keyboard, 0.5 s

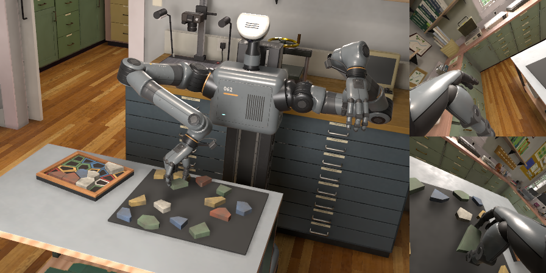R -49 916 1573, -2 100 -2, -83 -3 -56, 35, tips 16 10 124, 26 78 125, 6 45 64, -14 42 57. L 508 607 1493, 0 100 0, 1 0 100, 96, tips 17 13 122, 29 -106 123, 6 -107 125, -18 -107 121. Base. Camera 990, 3 42 91, 100 -6 0

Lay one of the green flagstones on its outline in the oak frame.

R> a127 w3 k2 q12 j1 x15
